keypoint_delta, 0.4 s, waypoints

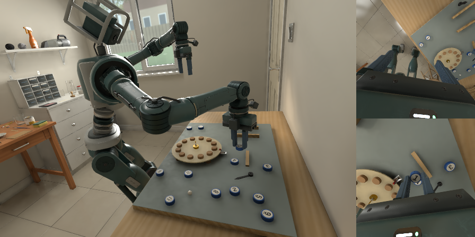R 187 373 631, 1 100 -1, 72 -2 -69, 29. L 22 128 1013, 0 100 0, 36 0 -93, 110. Base. Camera 453, -5 36 93, 99 13 0

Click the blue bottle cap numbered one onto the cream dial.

R409501511523499486471500517 L500500500 B500500500
